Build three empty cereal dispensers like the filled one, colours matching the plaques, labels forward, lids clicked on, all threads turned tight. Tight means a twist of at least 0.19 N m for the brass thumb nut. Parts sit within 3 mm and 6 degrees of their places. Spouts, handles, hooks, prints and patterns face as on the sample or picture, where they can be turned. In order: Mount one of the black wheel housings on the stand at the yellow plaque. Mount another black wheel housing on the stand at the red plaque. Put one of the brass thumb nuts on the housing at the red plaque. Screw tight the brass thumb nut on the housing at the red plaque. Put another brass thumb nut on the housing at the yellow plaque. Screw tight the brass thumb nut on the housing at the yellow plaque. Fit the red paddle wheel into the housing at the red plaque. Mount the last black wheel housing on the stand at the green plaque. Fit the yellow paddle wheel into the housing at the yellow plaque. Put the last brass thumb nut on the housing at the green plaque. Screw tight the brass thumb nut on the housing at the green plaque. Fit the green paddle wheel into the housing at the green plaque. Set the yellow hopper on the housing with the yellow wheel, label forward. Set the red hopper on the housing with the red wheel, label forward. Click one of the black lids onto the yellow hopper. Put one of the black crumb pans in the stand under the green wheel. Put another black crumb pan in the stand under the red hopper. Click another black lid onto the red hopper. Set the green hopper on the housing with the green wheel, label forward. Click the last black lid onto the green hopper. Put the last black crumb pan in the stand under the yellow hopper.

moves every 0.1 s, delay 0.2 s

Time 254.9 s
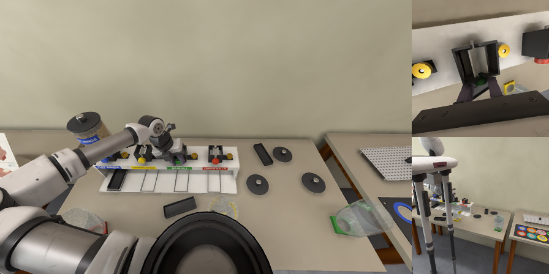C548 R471645346526597501596474505034e414566270 E501549

hold
hold
R500488500
R500476500e500491495
R499464500e501486494
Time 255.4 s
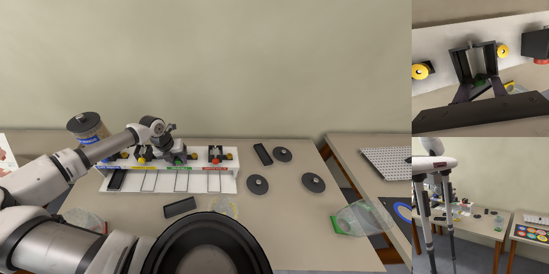C548 R472645346526596500596474505040e413567270 E501549

R500460500
R501469500
R500482500
R500488500
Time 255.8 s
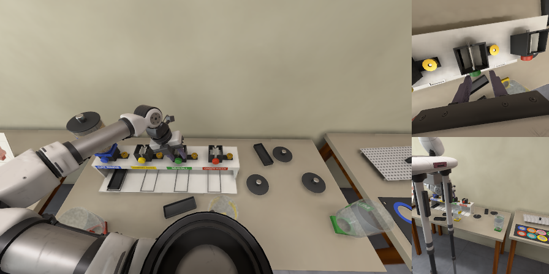C548 R472630346526597501596474505040e414560268 E501549

R500488501
R500491500
hold
hold
